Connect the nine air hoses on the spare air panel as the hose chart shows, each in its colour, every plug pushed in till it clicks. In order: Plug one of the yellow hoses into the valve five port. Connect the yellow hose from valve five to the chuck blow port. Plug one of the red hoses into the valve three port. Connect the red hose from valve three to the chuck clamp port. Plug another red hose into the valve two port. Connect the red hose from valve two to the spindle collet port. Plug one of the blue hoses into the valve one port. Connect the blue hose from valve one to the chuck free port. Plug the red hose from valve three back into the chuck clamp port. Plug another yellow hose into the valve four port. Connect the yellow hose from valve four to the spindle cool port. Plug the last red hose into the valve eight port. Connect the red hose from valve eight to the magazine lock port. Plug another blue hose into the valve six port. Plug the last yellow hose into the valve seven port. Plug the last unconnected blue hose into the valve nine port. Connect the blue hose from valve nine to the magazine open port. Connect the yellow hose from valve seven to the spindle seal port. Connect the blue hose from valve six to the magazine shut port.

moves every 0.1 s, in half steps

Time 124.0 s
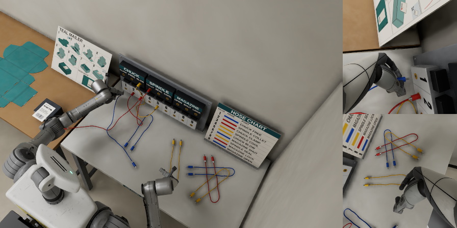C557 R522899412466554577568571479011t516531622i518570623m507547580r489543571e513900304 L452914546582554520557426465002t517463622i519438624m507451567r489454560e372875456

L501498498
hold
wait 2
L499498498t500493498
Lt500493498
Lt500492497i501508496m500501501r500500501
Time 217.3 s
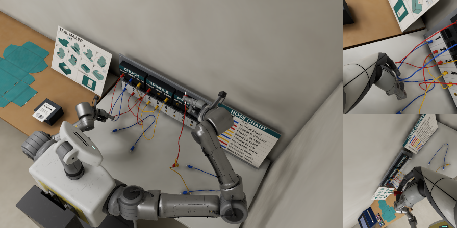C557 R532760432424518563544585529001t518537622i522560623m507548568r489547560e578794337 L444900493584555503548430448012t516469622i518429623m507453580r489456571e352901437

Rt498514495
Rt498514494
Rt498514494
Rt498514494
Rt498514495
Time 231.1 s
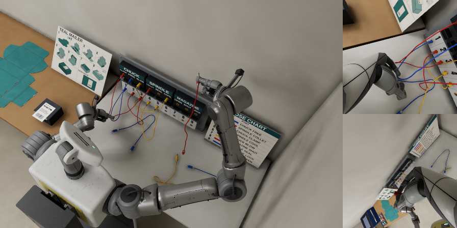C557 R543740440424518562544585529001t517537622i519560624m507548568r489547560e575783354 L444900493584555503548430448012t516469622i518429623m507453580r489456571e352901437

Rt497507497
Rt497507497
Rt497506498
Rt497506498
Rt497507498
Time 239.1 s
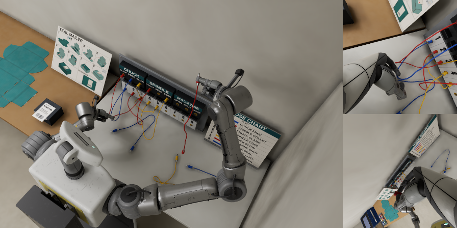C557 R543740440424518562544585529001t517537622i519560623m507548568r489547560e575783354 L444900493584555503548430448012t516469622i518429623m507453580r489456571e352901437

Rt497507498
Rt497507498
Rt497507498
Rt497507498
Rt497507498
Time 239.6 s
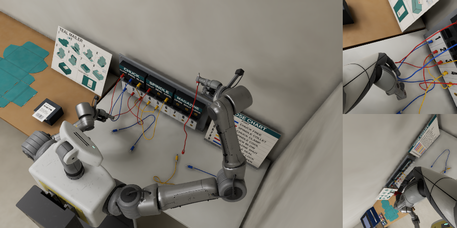C557 R543740440424518562544585529001t517537623i519561624m507548568r489547560e575783354 L444900493584555503548430448012t516469622i518429623m507453580r489456571e352901437

Rt497506497
Rt497506497
Rt497506497
Rt497507498
Rt497507498
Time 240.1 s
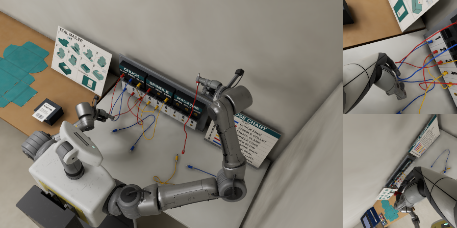C557 R543740440424518562544585529001t517537622i519560623m507548568r489547560e575783354 L444900493584555503548430448012t516469622i518429623m507453580r489456571e352901437

Rt497507498
Rt497507498
Rt497507498
Rt497506498
Rt497506497
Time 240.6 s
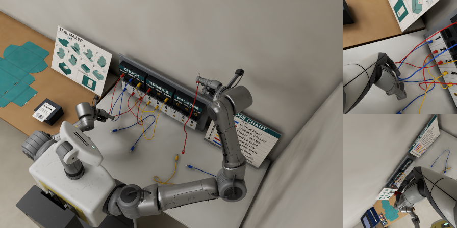C557 R543740440424518562544585529001t517537623i519560624m507548568r489547560e575783354 L444900493584555503548430448012t516469622i518429623m507453580r489456571e352901437

Rt497506497
Rt497507498
Rt497507498
Rt497507498
Rt497506497
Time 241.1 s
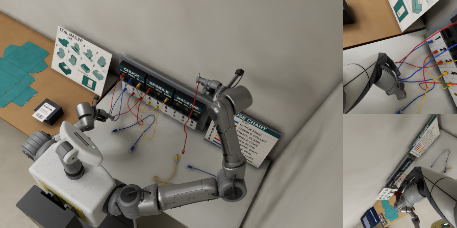C557 R543740440424518562544585529001t517537622i519561624m507548568r489547560e575783354 L444900493584555503548430448012t516469622i518429623m507453580r489456571e352901437

Rt497506497
Rt497507498
Rt497507498
Rt497507498
Rt497507498
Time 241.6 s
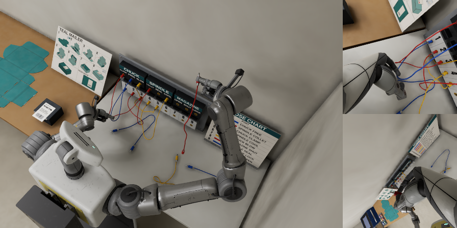C557 R543740440424518562544585529001t517537622i519561624m507548568r489547560e575783354 L444900493584555503548430448012t516469622i518429623m507453580r489456571e352901437

Rt497507498
Rt497506497
Rt497506497
Rt497506497
Rt497507498
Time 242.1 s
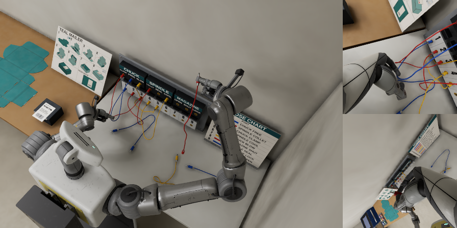C557 R543740440424518562544585529001t517537622i519560624m507548568r489547560e575783354 L444900493584555503548430448012t516469622i518429623m507453580r489456571e352901437

Rt497507498
Rt497507498
Rt497507498
Rt497507498
Rt497506498
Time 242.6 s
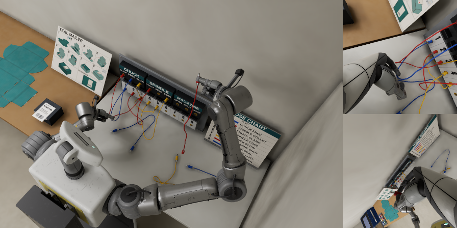C557 R543740440424518562544585529001t517537623i519561624m507548568r489547560e575783354 L444900493584555503548430448012t516469622i518429623m507453580r489456571e352901437

Rt497506497
Rt497506497
Rt497507497
Rt497507498
Rt497507498
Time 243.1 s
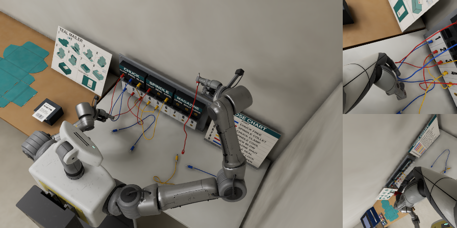C557 R543740440424518562544585529001t517537622i519560624m507548568r489547560e575783354 L444900493584555503548430448012t516469622i518429623m507453580r489456571e352901437

Rt497507498
Rt497507498
Rt497506498
Rt497506497
Rt497506497
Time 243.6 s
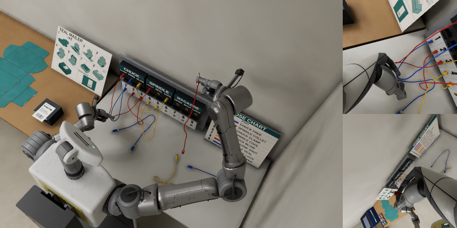C557 R543740440424518562544585529001t517537622i519560624m507548568r489547560e575783354 L444900493584555503548430448012t516469622i518429623m507453580r489456571e352901437

Rt497507498
Rt497507498
Rt497507498
Rt497506498
Rt497506498
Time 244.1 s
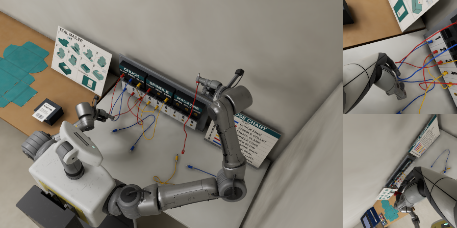C557 R543740440424518562544585529001t517537622i519560624m507548568r489547560e575783354 L444900493584555503548430448012t516469622i518429623m507453580r489456571e352901437

Rt497507497
Rt497507497
R494502498498498499500t497507498
R478514504494496500500t497506498
R459532514490492499500t497506498
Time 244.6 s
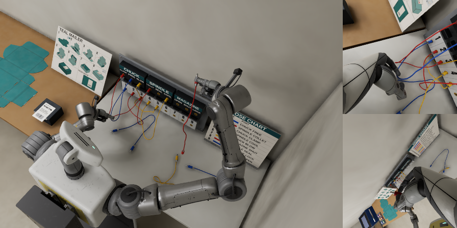C557 R540742441423520560543586527001t517537622i519560624m507548568r489547560e575783354 L445899493584555503548430448012t516469622i518429623m507453580r489456571e352901437

R438550522486488498500t497507497e499500512
R424562527483484495500t497507497e497498518
R420566526481484495500t497508497i501492496
R420566526481484495500t497509496i502491495
R420568528481482495500t497511496i502489494
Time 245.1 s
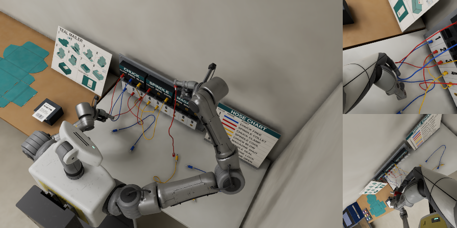C557 R521759448416531545543588519001t518537622i519560623m507548568r489547560e574783361 L444900493584555503548430448012t516469622i518429623m507453580r489456571e352901437

R420568528481482495500t498512495i503488493
R420568528481484493500t498514495i503487493
R425572525481484493500t497515494i502486492
R443584518483484493500t497512495i500489494
R467594507485486494500t497513495i501487493
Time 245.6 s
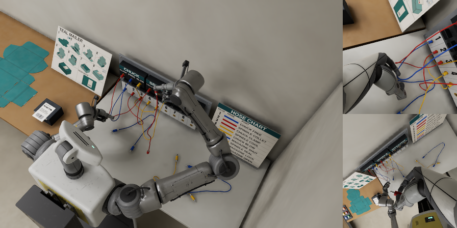C557 R503780454413542526546588511001t518538622i519560623m507548568r489547560e572787375 L444900494584555503548429448012t516469622i518429623m507453580r489456571e352901437

R497600495489490495500t498514494i503486492
R525600484491494495500t498514494
R547596473495500496500t497514494
R557590466499506498500t497514494
R564584462500510500500t497514494e526558420
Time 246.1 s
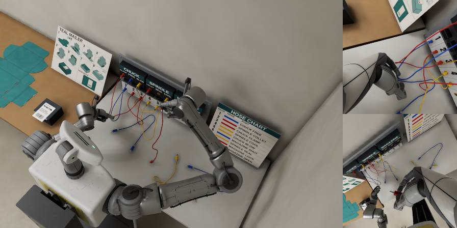C557 R512806449414546523548587507001t518538622i521560624m507548568r489547560e577800367 L444900494584555503548429448012t516469622i518429623m507453580r489456571e352901437

R569578459500512500500t497514494
R572576458500514500500t497514494
R571580461502514499500t497514494
R564586470502516499500t497514494
R555594482502520501500t497514494
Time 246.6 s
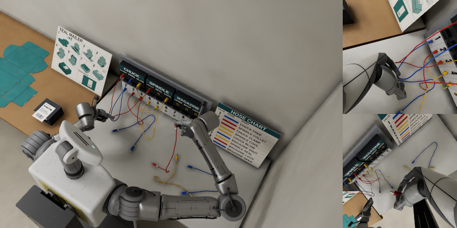C557 R531828440418544535548588502000t518538622i521560624m507548568r489547560e580811342 L444899493584555503548430448012t516469622i518429623m507453580r489456571e352900437

R536602504504528501500t497514494
R518608526504532499500t497514494
R501610542504534499500t497514495e495578509
R490608551504534499500t497514495e493594525
R485608554504534499500t497514495
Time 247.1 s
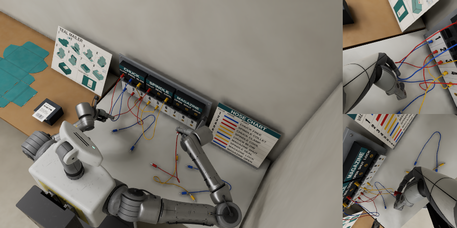C557 R535857450430542558547588492000t518538622i521560624m507548568r489547560e579828337 L444900494584555503548430448012t516469622i518429623m507453580r489456571e352901437

R485606554506536500500t497514494
R485608554506536500500t497514494
R485608554507536498500t497514494
R484606558507536498500t497514494e435652548
R484608558505536497500t497514494e397690550
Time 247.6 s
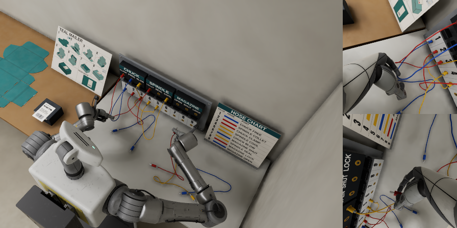C557 R533885465450539577543588483000t518538622i521560624m507548568r489547560e571856346 L444900493584555503548430448012t516469622i518429623m507453580r489456571e352901437

R487608556505538497500t497514494e373684548
R488602557505536497500t497514495e369650547
R499586562505528497500t497514495e374616550
R511570565503520497500t497514495e385586557
R522552562502514499500t497514494e409554560
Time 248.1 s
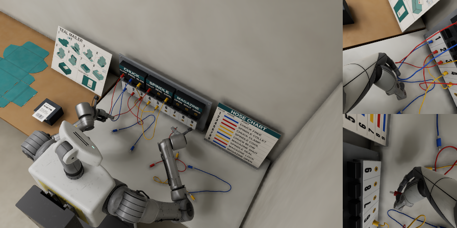C557 R535908481469538587540588476000t518538622i521560624m507548568r489547560e540891358 L444900494584555503548430448012t516469622i518429623m507453580r489456571e352901437

R527536559t497514494e430530559
R527524551t497514494e447516558
R522516541t497514494e460508549
R510508524t497514494e477504531
Rt497514494
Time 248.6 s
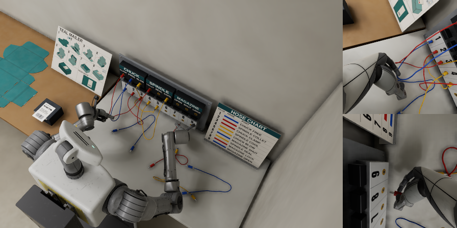C557 R540914491471537588540589476000t518538622i521560624m507548568r489547560e528896369 L444900494584555503548429448012t516469622i518429623m507453580r489456571e352901437

Rt497512495i501488493
Rt497507497i500492496
Rt497506498i499494497
R500498500t497506498
R502498501t497506498
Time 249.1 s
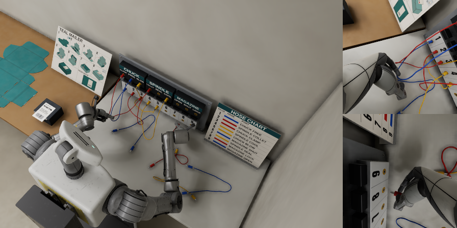C557 R540914491472537588540589475001t517537622i519560624m507548568r489547560e528896370 L444900494584555503548429448012t516469622i518429623m507453580r489456571e352901437

Rt497507498
Rt497507498
Rt497507498
Rt497507497
R501498498t497507497
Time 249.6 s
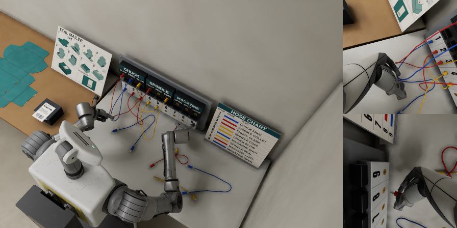C557 R541914492472537588540589475001t517537622i519560624m507548568r489547560e528896370 L444900494584555503548429448012t516469622i518429623m507453580r489456571e352901437

R504498499498494501500t497507497
R508498502493486504500t497507498
R509496507490480506500t497507497i501493496
R511498507490478506500t497507497 L501498498
R507498504493484504500t498509497i502491496
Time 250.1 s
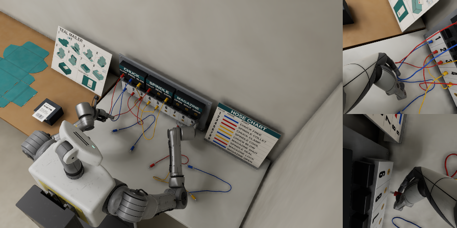C557 R542914493458541581540588475001t517537622i519560623m507548568r489547560e533891374 L444900494584555503548429448012t516469622i518429623m507453580r489456571e352901437

Rt497511496i502490495
R501498496500498500500t497509497i502492496
Rt497507497i501494497
Rt497507497
Rt497507497
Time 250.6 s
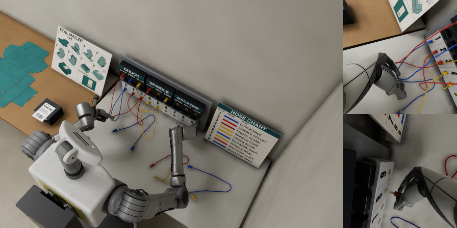C557 R542914493457542580540588475001t517537622i520560624m507548568r489547560e535890374 L444899494584555503548429448012t516469622i518429623m507453580r489456571e352901437

R501498502498502501500t498511496i502490495m500500501
R502498509492506506500t498514495i502487493
R505498512490506506500t498515494i502487492
R505498512t498515494i502486492
R506498510t498515494m500500499
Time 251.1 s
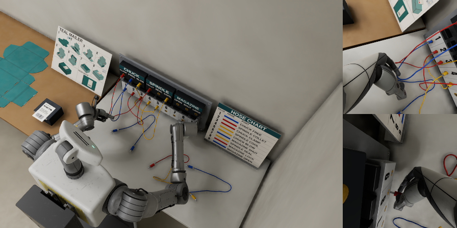C557 R544914495458544579536588470001t517537622i519560624m507548568r489547560e535888379 L444900494584555503548429448012t516469622i518429623m507453580r489456571e352901437

R506496508t498515494
R506496508t498515494
R506496508t498517493i503484491
R506498508t499520492i504481489
Rt499523490i504479487
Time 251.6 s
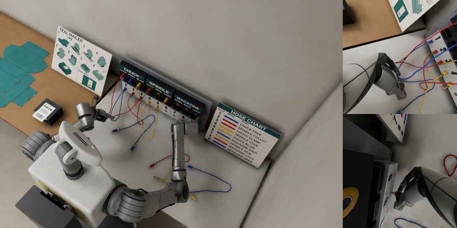C557 R545914497458545579536588470000t518538622i520560624m507548567r489547560e535887380 L444899493584555503548430448012t516469622i518429623m507453580r489456571e352901437

Rt499525488i504477484
Rt500528486i506474482
Rt500531484i506472479
Rt500531484
R500498500t500531484
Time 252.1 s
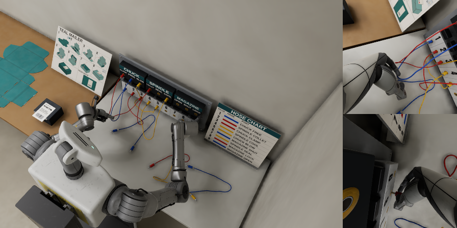C557 R545914497458545579536588470000t518538622i520560624m507548567r489547560e535887381 L444899493584555503548429448012t516469622i518429623m507453580r489456571e353901437

R495498495t500531484
R491498487t500531484
R488498482t499528485i505474481
R492496485t498523489i504478486m500501499r500500499
Rt497518492i503483490m500501498r500501498
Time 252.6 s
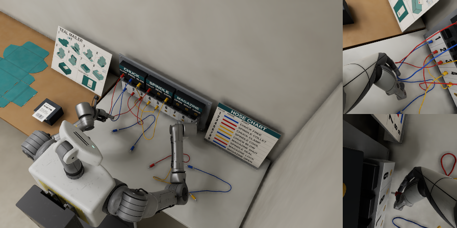C557 R543914494458544579536588470001t518538622i520560624m507549567r489547560e534888378 L444899494584555503548429448012t516469622i518429623m507453580r489456571e352901437

R499498496t496515494i502486492m500500499r500500499
Rt497515494
R499498498t496515494i503485492m500500501r500500501
Rt496515494m500500501
Rt496515494
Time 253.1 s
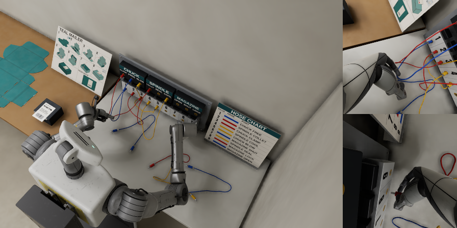C557 R543914494458544579536588470001t517538623i520560624m507549567r489547560e534888378 L444900494584555503548429448012t516469622i518429623m507453580r489456571e352901437

Rt496515494i502486492
R499498496t496515493
Rt496515494
Rt496515493
Rt496515493
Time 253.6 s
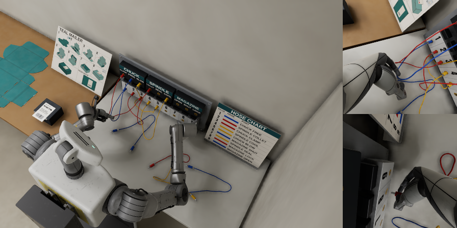C557 R543914494458544579536588470001t517537623i519560624m507549567r489547560e534889377 L444900494584555503548429448012t516469622i518429623m507453580r489456571e352901437

R500498500500502500500t496515493
R500498500504504499500t496515494
R502496501507506496500t496515494
R502496501508508494500t496515494
R503496503508508494500t496515494
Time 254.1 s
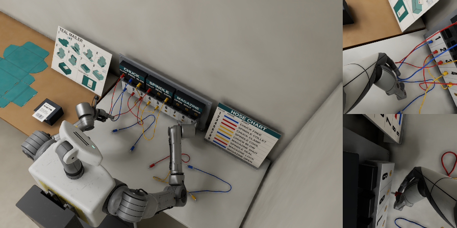C557 R543914495463542583538588472001t517537623i519560624m507549567r489547560e533890376 L444899494584555503548429448012t516469622i518429623m507453580r489456571e352901437

R505498505t495515494
R506498508t495515494
R506498510t495515493
R506498508t495515493e508490510
R506498508t495515493
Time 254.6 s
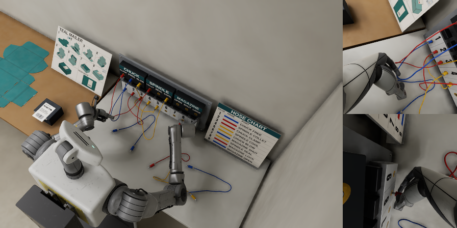C557 R545914497464541584538588473001t517537622i519560624m507549567r489547560e533890378 L444900494584555503548429448012t516469622i518429623m507453580r489456571e352901437

R505498505t495515494
R503498505t495518492i503483489
Rt496522490i504480487
Rt497524489i504478485
Rt497527487i503476483
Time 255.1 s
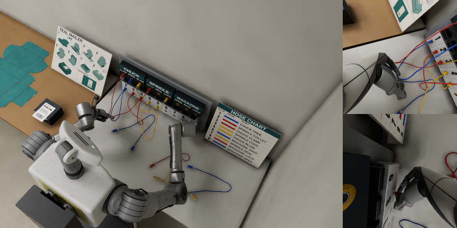C557 R546914498464541584538588473001t517537622i520560623m507549567r489547560e533889379 L444900494584555503548429448012t516469622i518429623m507453580r489456571e352901437

Rt498531484i505473479
R501498498t498531484i505472479
Rt498531484
R502498501t497526488i504476484
R505498505t497526488i504477484
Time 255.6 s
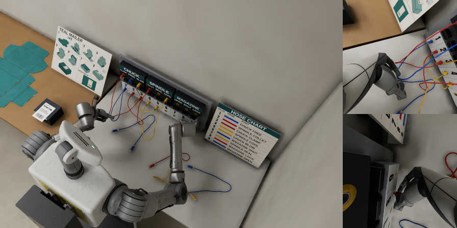C557 R546914498464541584538588473001t517537622i520560624m507549567r489547560e533889379 L444899494584555503548429448012t516469622i518429623m507453580r489456571e352901437

R506498508t497529486i504475482
R508498510t498531484i505472479
R508498515t498531484
R512498518t498531484
R514498518t504531484i506473480
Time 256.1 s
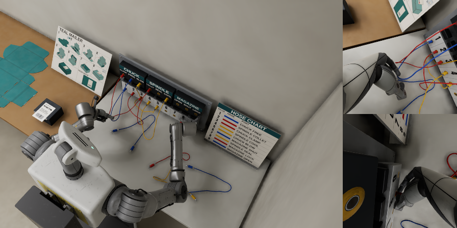C557 R547914500464541584538588473001t517537622i520559623m507549567r489547560e533888381 L444899493584555503548430448012t516469622i518429623m507453580r489456571e353901437

R511498513t504531484
R512498516t504531484
R512498518t504531484
Rt504531484
R511498513t504531484
Rt504531484
Rt504531484
R509498513t502523490i504480487
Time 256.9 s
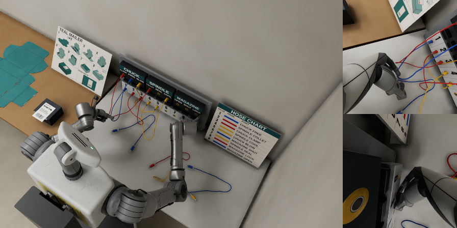C557 R547914501464541584538588473001t517537622i519559623m507549567r489547560e533887382 L444899493584555503548429448012t516469622i518429623m507453580r489456571e353901437

R508498508t500507498i501494497
R505498505t500499500i500501500
R505498504
Rt500499500
Rt500499500i500502501
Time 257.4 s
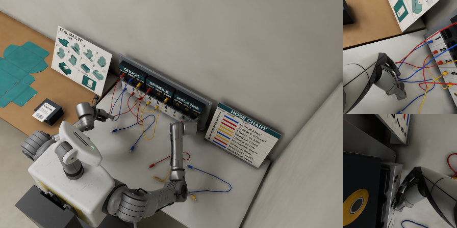C557 R547914501464541584538588473003t517535622i519560623m507549567r489547560e533887381 L444899494584555503548429448012t516469622i518429623m507453580r489456571e353901437

Rt499496500i499505501
R503498505t499493501i499511501m500499504r500498504
R504496499t498492501i498513501m500498508r500497507
R511488482t498492501i498513502m500499509r500497507
R515478461t499493501i499504501m500499507r500499506
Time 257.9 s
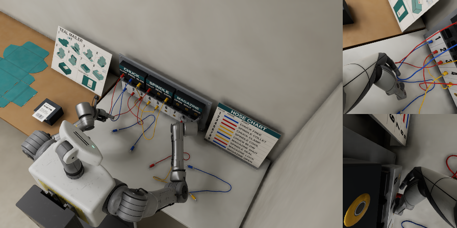C557 R549912499465541584538588473018t516527622i517574624m507547576r489544567e534887380 L444900494584555503548429448012t516469622i518429623m507453580r489456571e353901437

R512474435t500499500i500498500m500500505r500499505e521512448
R501472415t501503500i501496500e519518431
R483476398501494498500t501505500e513522414
R469482394499484496500t501504500
R466488412497468489500
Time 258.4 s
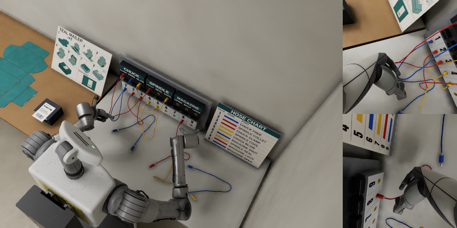C557 R546907475461543581542587475012t516530622i518571624m507547579r489543571e538892361 L444899493584555503548429448012t516469622i518429623m507453580r489456571e352901437

R469492438497452482500
R477494463497444481500m500500501
R482496476498442479500
R482494483500442477500
R482494483504442478500
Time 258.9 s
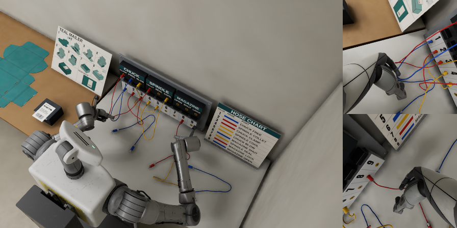C557 R539906466436554555565576501012t516531622i518571624m507547580r489543571e547887353 L444900494584555503548429448012t516469622i518429623m507453580r489456571e352901437

R483496481506444479500
R482496483508444479500
R482496483510444480500
R482498483511446482500
R480500482513446483500
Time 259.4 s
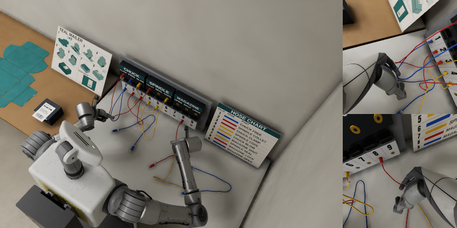C557 R534906461427564525567562541012t516531622i518571624m507547580r489543571e554880350 L444900494584555503548429448012t516469622i518429623m507453580r489456571e352901437

R480498484517446484500
R480498482518444486500
R478500482518444488500
R480502482520446489500
R478504482521446491500
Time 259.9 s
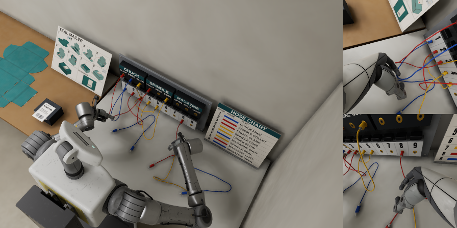C557 R529907455429571499543544579012t516531622i518571624m507547580r489543571e558876347 L444900494584555503548430448012t516469622i518429623m507453580r489456571e352901437

R478504482521446493500
R478504482522446496500
R478504482523446498500
R479506480523446500500
R479506480522446502500
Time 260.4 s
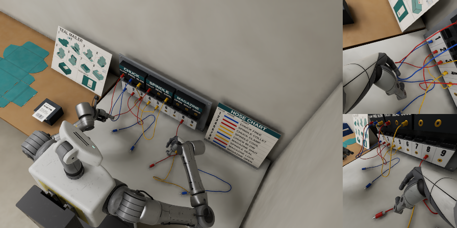C557 R523909450437575480500525597012t516531622i518571624m507547580r489543571e560873346 L444899493584555503548430448012t516469622i518429623m507453580r489456571e352901437

R479506480522446504500
R478508482523446506500
R475512479523446508500
R470524475520446510500
R466534474516452511500
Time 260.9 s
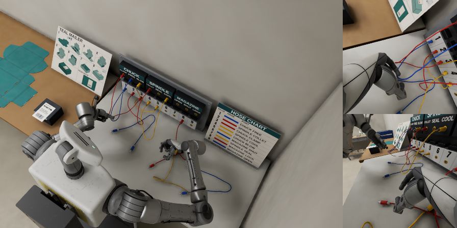C557 R517914444445577467453504588012t516531622i518571624m507547580r489543571e559874351 L444899493584555503548430448012t516469622i518429623m507453580r489456571e352901437

R467542476510468509500
R472542480505484504500
R485526488
R495508495
hold
hold
